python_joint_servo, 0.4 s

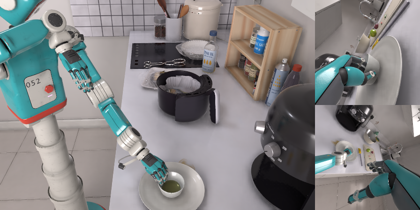R joints 120 14 -82 108 -97 99 -87, 299 31 321, 0 0 -100, 100 0 0, 63, tips 10 -8 81, 14 69 82, 3 70 83, -8 70 80, -19 69 68. L joints 47 0 -23 35 -27 -19 38, 525 100 29, 46 11 -88, -89 13 -44, 0, tips 13 -28 82, 15 -40 83, 2 -33 83, -8 -32 80, -17 -35 72. Torso joints 483. Camera 866 -283 696, -55 59 -59, 74 68 0
right.servo_j([2.097, 0.247, -1.427, 1.891, -1.685, 1.719, -1.518])
right.gripper.move(0.063)
right.move_thumb(0.010, -0.008, 0.081)
right.move_index(0.014, 0.069, 0.082)
right.move_middle(0.003, 0.070, 0.083)
right.move_ring(-0.008, 0.070, 0.080)
right.move_little(-0.019, 0.069, 0.068)
left.servo_j([0.817, 0.000, -0.410, 0.608, -0.470, -0.331, 0.665])
left.gripper.move(0.000)
left.move_thumb(0.013, -0.028, 0.082)
left.move_index(0.015, -0.040, 0.083)
left.move_middle(0.002, -0.033, 0.083)
left.move_ring(-0.008, -0.032, 0.080)
left.move_little(-0.017, -0.035, 0.072)
torso.move(0.483)

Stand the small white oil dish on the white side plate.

right.servo_j([2.099, 0.247, -1.426, 1.893, -1.683, 1.721, -1.516])
left.servo_j([0.815, 0.000, -0.409, 0.610, -0.472, -0.331, 0.666])
left.gripper.move(0.033)
left.move_thumb(0.011, -0.009, 0.081)
left.move_index(0.015, -0.057, 0.083)
left.move_middle(0.000, -0.049, 0.083)
left.move_ring(-0.009, -0.050, 0.081)
left.move_little(-0.018, -0.050, 0.073)
